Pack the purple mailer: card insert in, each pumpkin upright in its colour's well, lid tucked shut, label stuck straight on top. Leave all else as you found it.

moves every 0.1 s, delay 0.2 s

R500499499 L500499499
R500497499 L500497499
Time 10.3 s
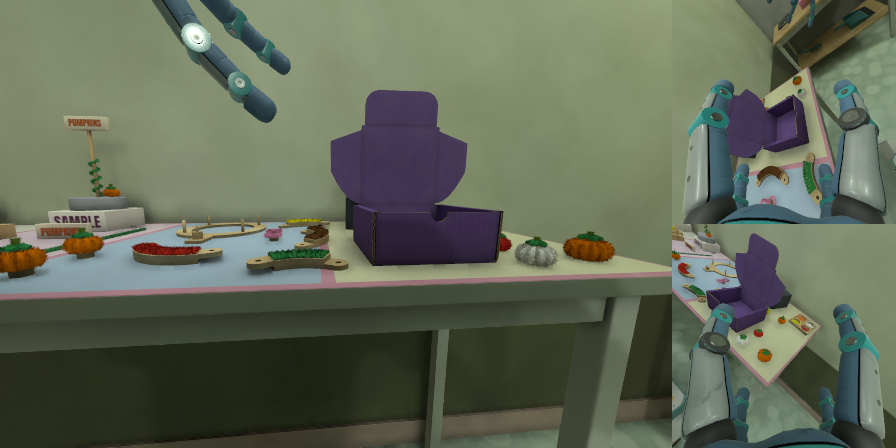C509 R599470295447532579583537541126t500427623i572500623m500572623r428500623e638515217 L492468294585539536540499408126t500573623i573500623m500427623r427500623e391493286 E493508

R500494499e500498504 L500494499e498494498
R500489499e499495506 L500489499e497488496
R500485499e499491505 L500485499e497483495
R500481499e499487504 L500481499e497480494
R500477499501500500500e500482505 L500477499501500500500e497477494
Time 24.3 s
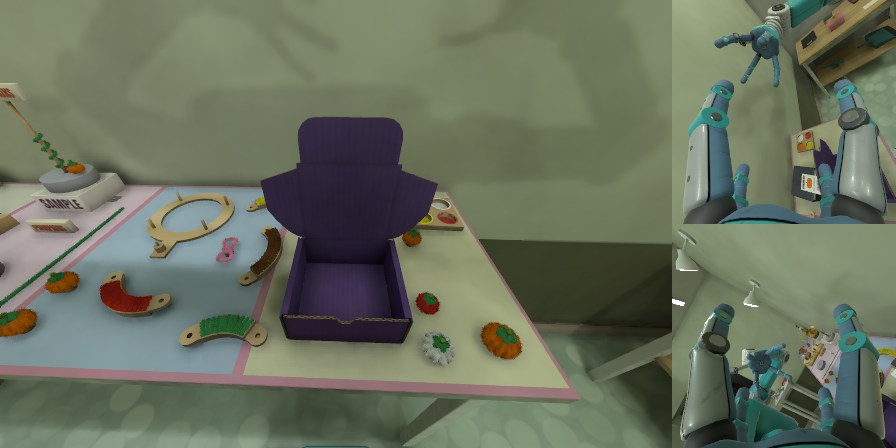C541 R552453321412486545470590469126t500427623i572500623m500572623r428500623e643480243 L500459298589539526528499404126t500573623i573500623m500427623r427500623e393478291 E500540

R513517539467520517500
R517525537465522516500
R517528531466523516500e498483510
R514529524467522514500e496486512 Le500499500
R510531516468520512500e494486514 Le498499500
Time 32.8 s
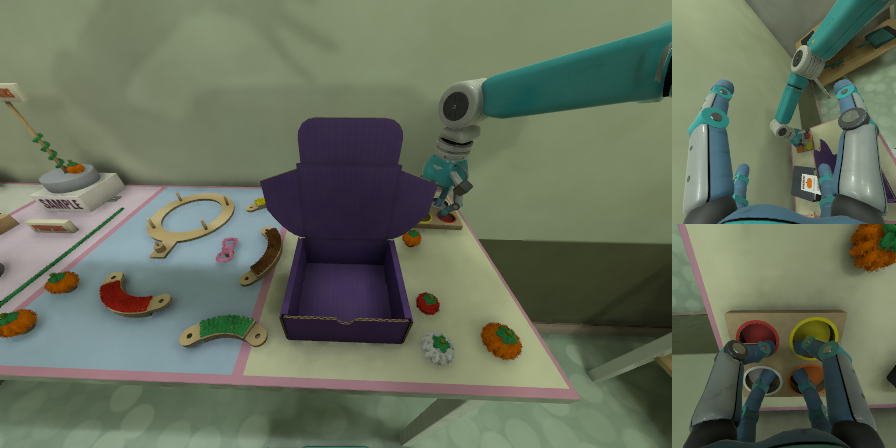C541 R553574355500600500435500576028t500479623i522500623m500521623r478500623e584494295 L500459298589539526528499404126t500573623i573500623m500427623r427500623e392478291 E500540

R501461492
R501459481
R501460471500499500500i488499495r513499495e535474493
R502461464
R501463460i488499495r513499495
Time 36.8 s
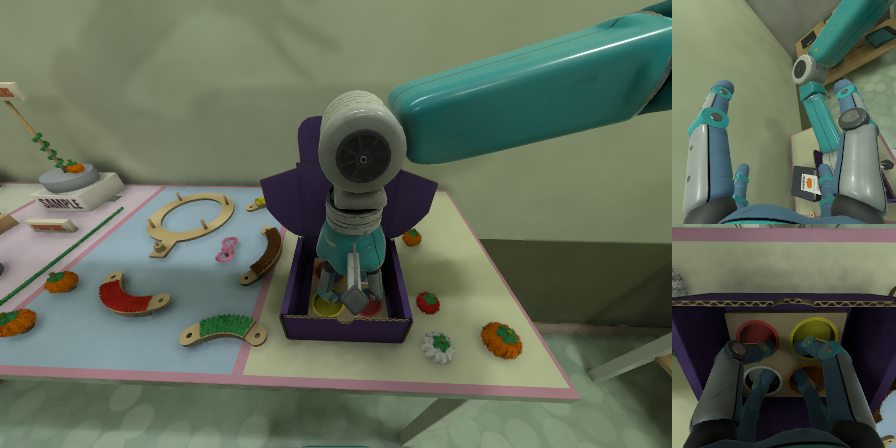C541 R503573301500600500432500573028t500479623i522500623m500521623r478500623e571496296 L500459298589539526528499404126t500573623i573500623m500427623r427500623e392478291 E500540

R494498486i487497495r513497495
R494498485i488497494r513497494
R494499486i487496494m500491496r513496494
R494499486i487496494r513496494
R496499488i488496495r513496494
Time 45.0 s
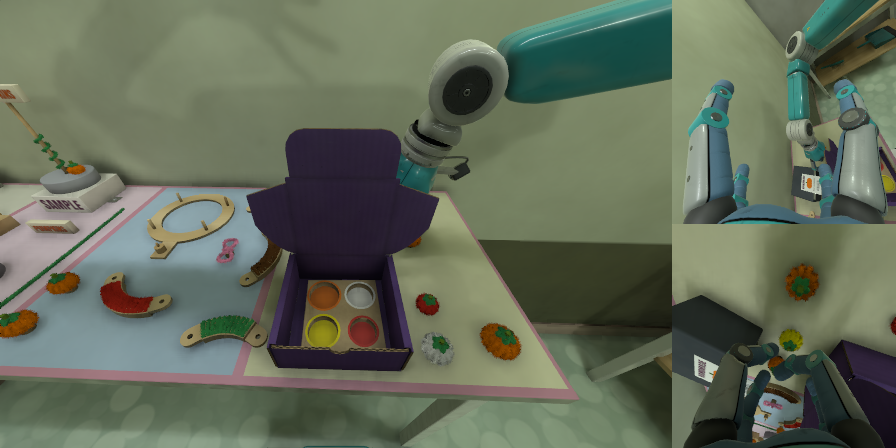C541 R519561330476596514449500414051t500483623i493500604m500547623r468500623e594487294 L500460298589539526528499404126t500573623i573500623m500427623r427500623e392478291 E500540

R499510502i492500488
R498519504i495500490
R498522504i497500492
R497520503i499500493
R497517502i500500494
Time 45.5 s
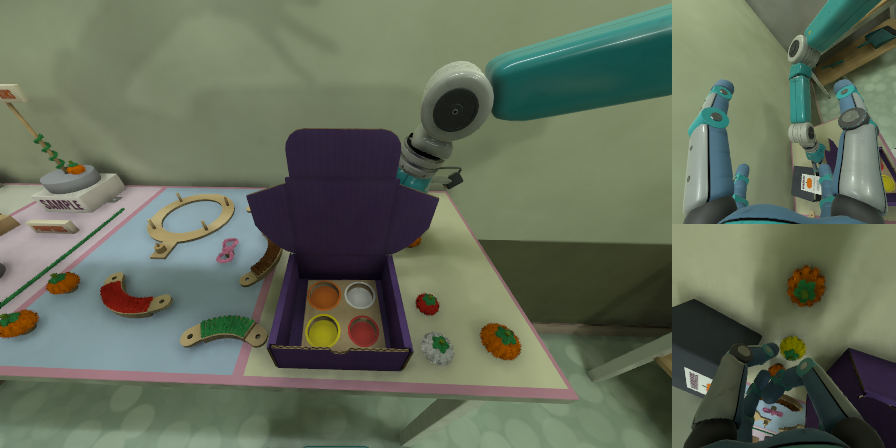C541 R518567331476596514449500414051t500483623i482500589m500547623r468500623e592490294 L500460298589539526528499404126t500573623i573500623m500427623r427500623e392478291 E500540

R497514501i500500495
R498508501i501500495
hold
hold
hold
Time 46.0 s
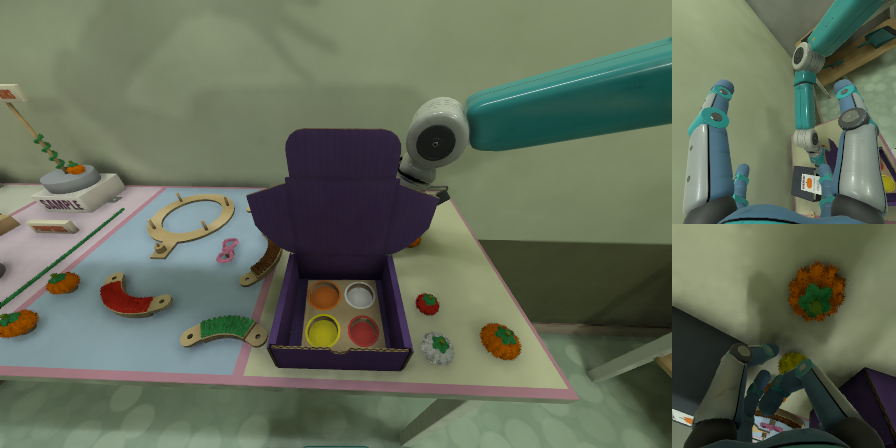C541 R517574332476596514449500414051t500483623i483500579m500547623r468500623e588495293 L500460298589539526528499404126t500573623i573500623m500427623r427500623e392478291 E500540

Rt500510500m500491500
hold
hold
hold
Rt500503499m500496500
Rt500504498m500494499
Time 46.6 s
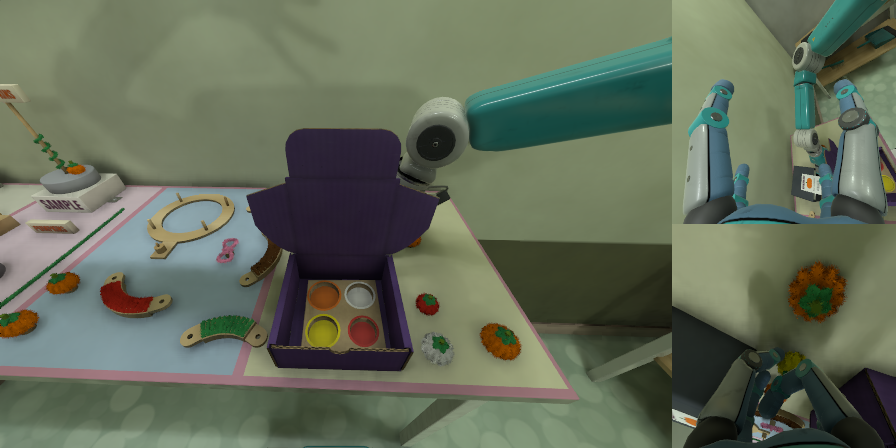C541 R517574332476596514449500414035t500492624i483500579m500540623r468500623e588495293 L500460298589539526528499404126t500573623i573500623m500427623r427500623e392478291 E500540

Rt500505497m500492499
Rm500491498
Rt500505496m500489498
Rt500506496m500488497
hold
hold
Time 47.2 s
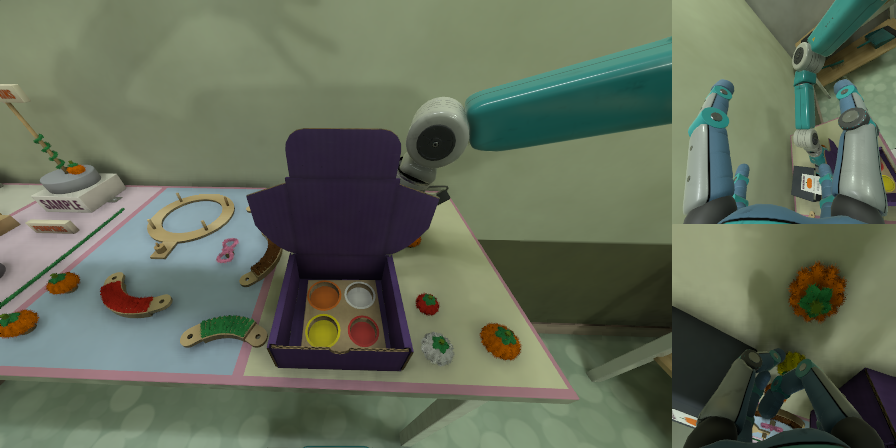C541 R517574332476596514449500414033t500493623i483500579m500539623r468500623e588495293 L500460298589539526528499404126t500573623i573500623m500427623r427500623e392478291 E500540

R502489498
R504479496e509485503
R507467496
R511459496
R517454498
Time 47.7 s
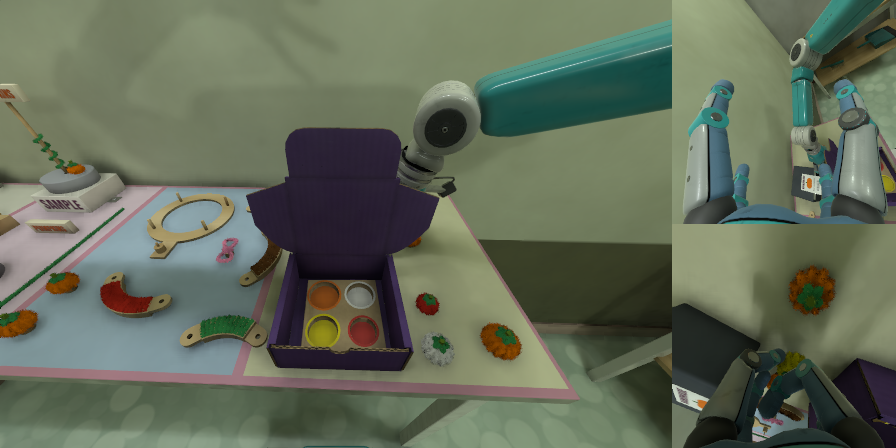C541 R519566331476596514449500414033t500493623i483500579m500539623r468500623e592489294 L500460298589539526528499404126t500573623i573500623m500427623r427500623e392478291 E500540

R524456500
R533461499
R539465497
R538465493500504500500
R533463488500508499500
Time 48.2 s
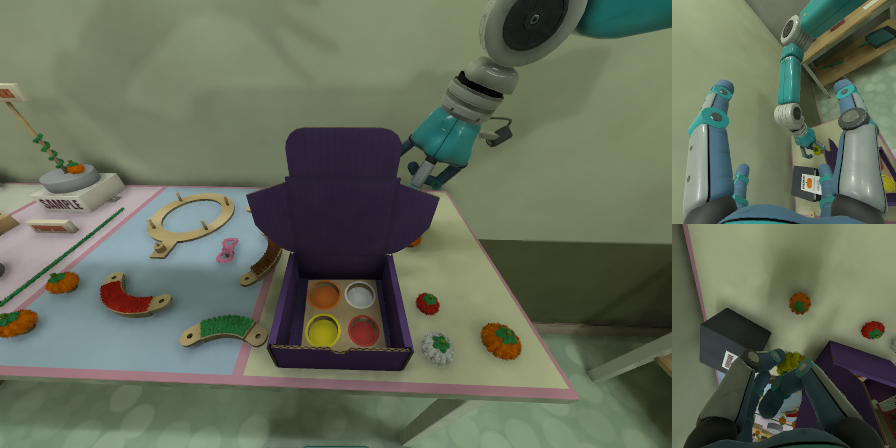C541 R533545331476596514449500414033t500493623i483500579m500539623r468500623e608476290 L500460298589539526528499404126t500573623i573500623m500427623r427500623e392478291 E500540

R522464476500511499500
R510469464499512500500
R497479456499512500500e511485491
R487489453500511500500e501491499
R479498452500511500500
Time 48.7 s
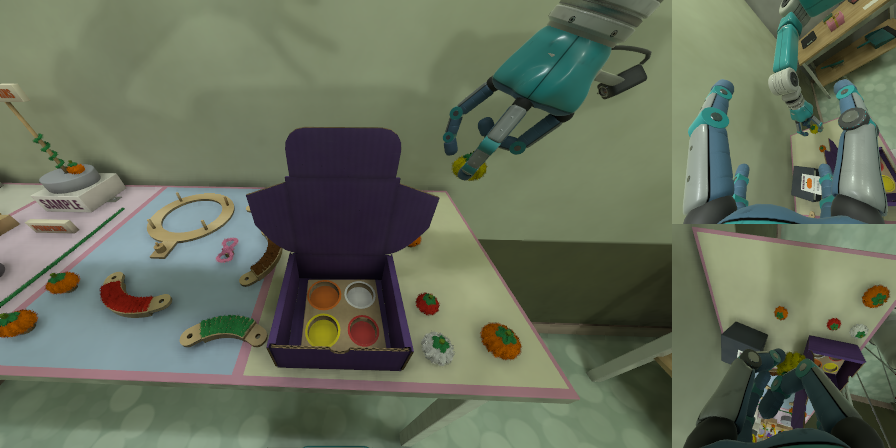C541 R543528317480596519433500425033t500493623i483500579m500539623r468500623e620465281 L500460298589539526528499404126t500573623i573500623m500427623r427500623e392478291 E500540

R474505455499510500500
R468510461499510500500
R463516467499511500500
R460520475499511500500
R458523481500511500500
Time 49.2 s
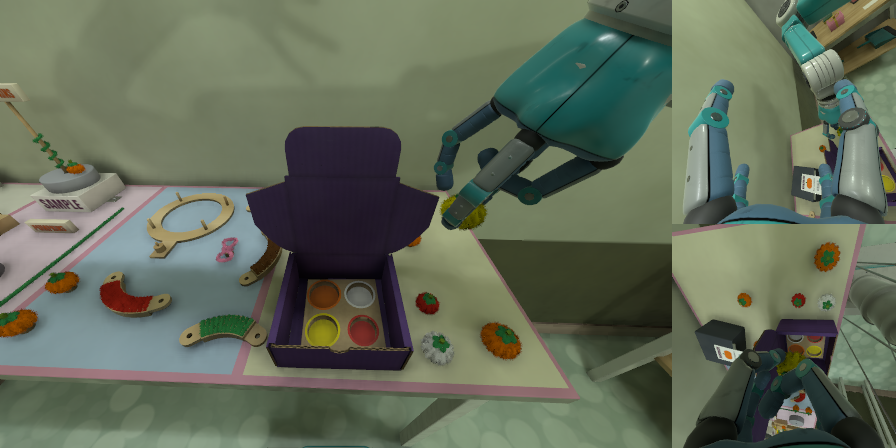C541 R530531296483596522422501438033t500493623i483500579m500539623r468500623e612467288 L500459298589539526528499404126t500573623i573500623m500427623r427500623e392478291 E500540

R456524487500510501500
R456525489500509501500
R460528492500508500500
R465531494500507500500
R478530497500504500500
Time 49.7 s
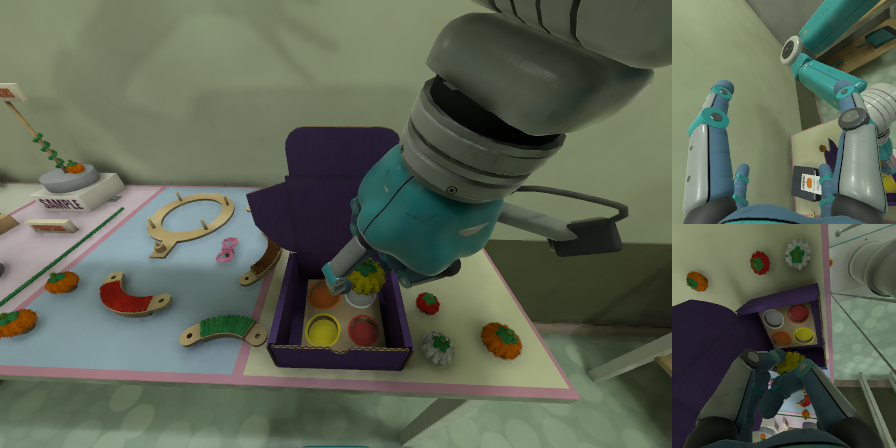C541 R505546288488596524411500455033t500493623i483500579m500539623r468500623e579486298 L500459298589539526528499404126t500573623i573500623m500427623r427500623e392478291 E500540

R491524500
R498514500
hold
hold
hold
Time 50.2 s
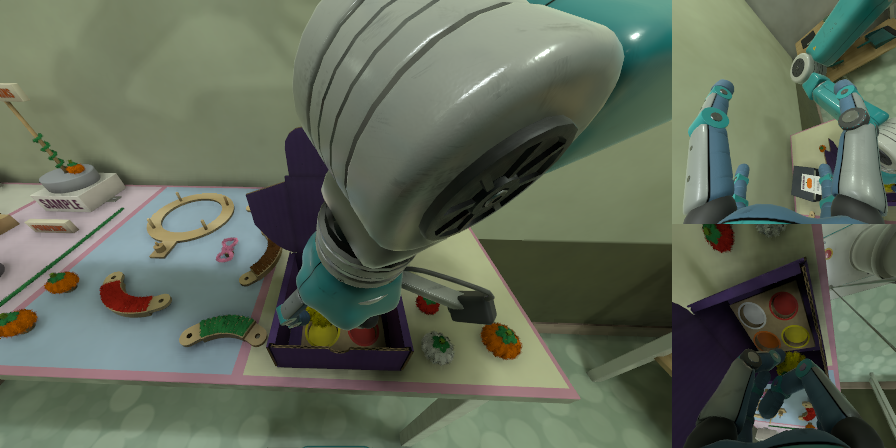C541 R499557287489596525409500458033t500493623i483500579m500539623r468500623e572494296 L500459298589539526528499404126t500573623i573500623m500427623r427500623e392478291 E500540

hold
R500503500
R499509501500501500500
R499515501
R499518502
R499519502
R499518501
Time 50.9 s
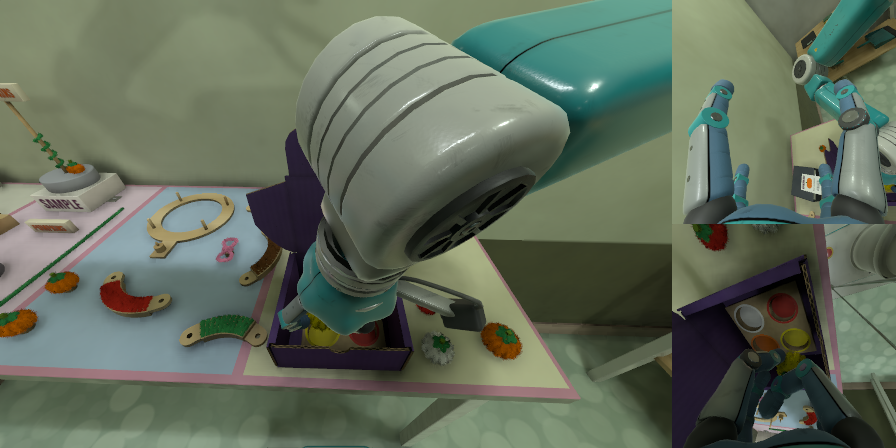C541 R498562288489596525409500459033t500493623i483500579m500539623r468500623e572497295 L500459298589539526528499404126t500573623i573500623m500427623r427500623e392478291 E500540

R499515501
R499511501
R500507500
R500503500
hold
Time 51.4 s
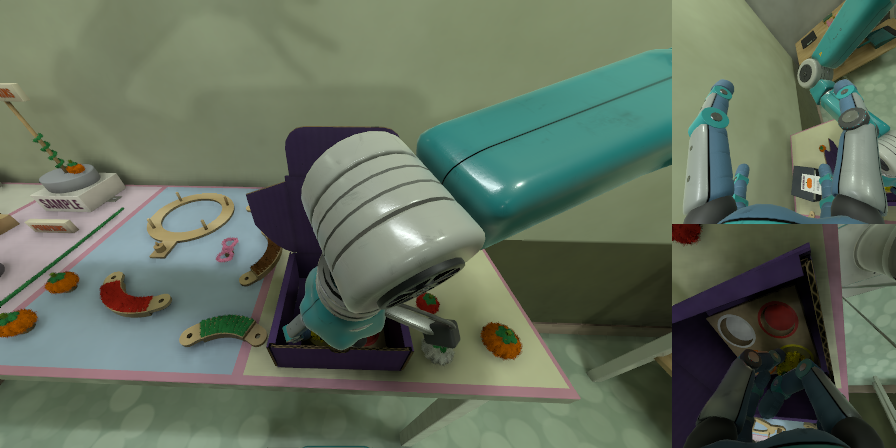C541 R498571289489596525409500459033t500493623i483500579m500539623r468500623e571502293 L500459298589539526528499404126t500573623i573500623m500427623r427500623e392478291 E500540

R500499499
R500499499
hold
Rt500498500m500504500
Rt500496500m500507500
Rt500496500m500510500
Rm500506500
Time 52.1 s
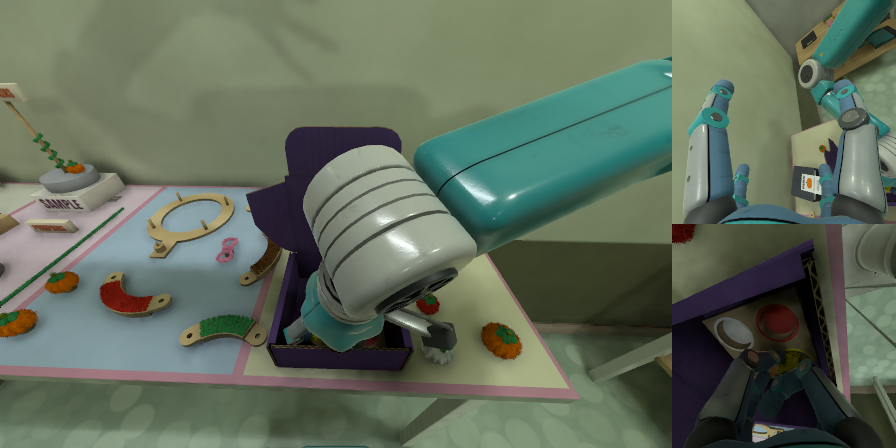C541 R498572289489596525409500459037t500491623i483500579m500541623r468500623e571502293 L500459298589539526528499404126t500573623i573500623m500427623r427500623e392478291 E500540

Rt500500501m500500501
Rt500501500m500497500
Rm500496500
Rt500502500
Rt500501500
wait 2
R500494499
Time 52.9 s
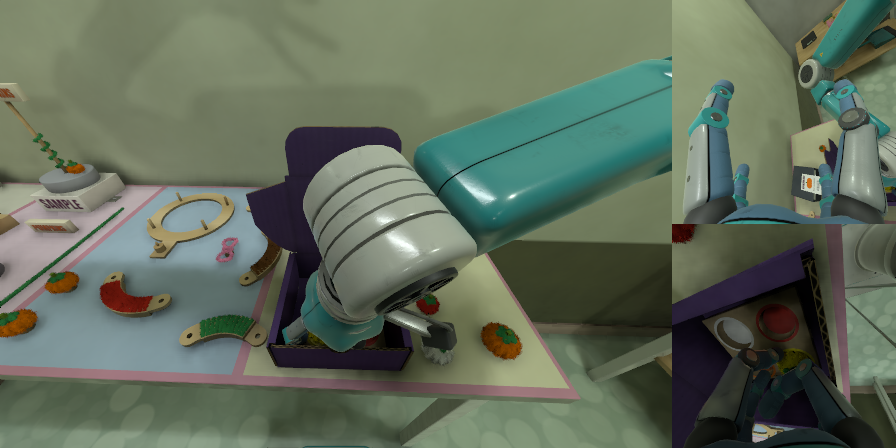C541 R498572289489596525409500459040t500490623i483500579m500543623r468500623e571502293 L500459298589539526528499404126t500573623i573500623m500427623r427500623e392478291 E500540

R501487498
R501478497
R501470496e501484507
R502462495e501478509
R503457495
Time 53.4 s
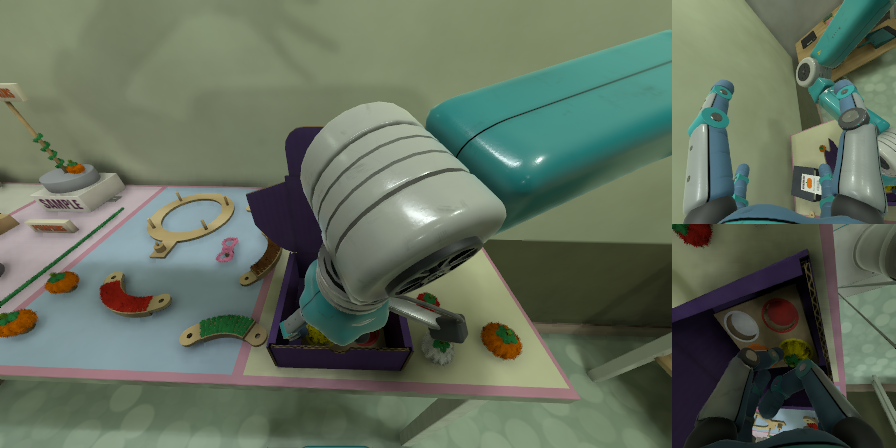C541 R498565288489596525409500459039t500491623i483500579m500543623r468500623e572499294 L500459298589539526528499404126t500573623i573500623m500427623r427500623e392478291 E500540

R502462496
R502472497
R501485498
hold
hold
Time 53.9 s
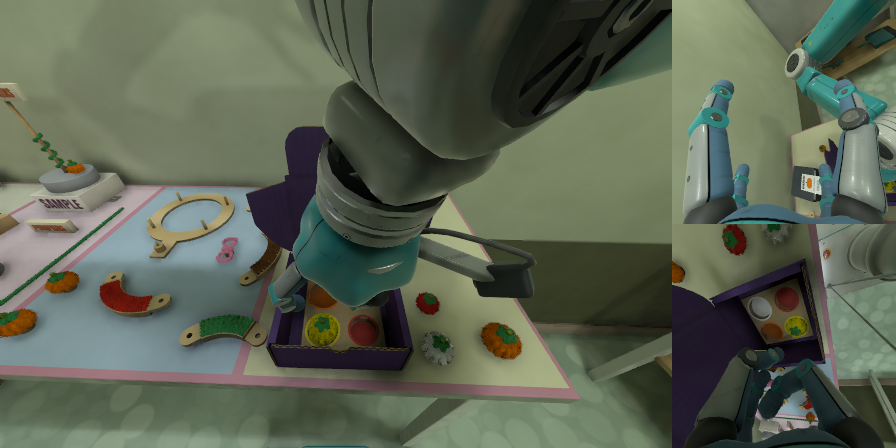C541 R499547287489596525409500459039t500491623i483500579m500543623r468500623e572489298 L500459298589539526528499404126t500573623i573500623m500427623r427500623e392478291 E500540

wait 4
R499499499
hold
R500499499
hold
R500499500
R500499502 B498500500
R500499504 B496500500
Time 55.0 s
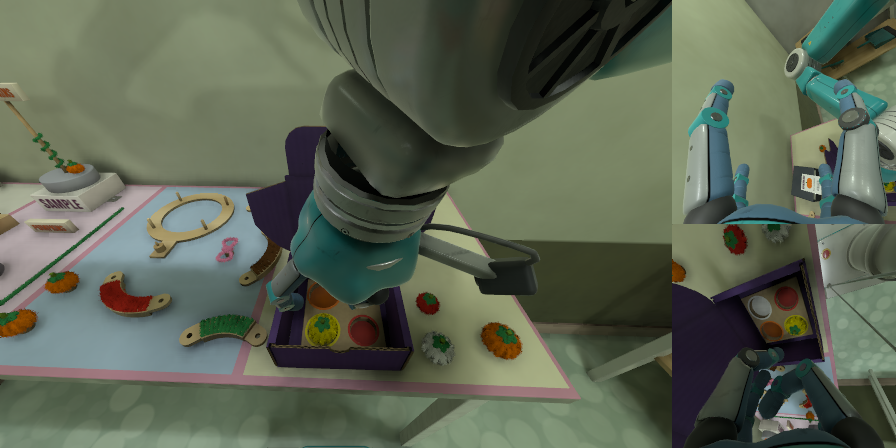C541 R499547286489596525409500459039t500491623i483500579m500543623r468500623e572488298 L500459298589539526528499404126t500573623i573500623m500427623r427500623e392478291 E500540

R500498504 B494500500
R500498506 B493500500
R500499509 B491500500
R500499511 B489500500
R500498512 B488500500
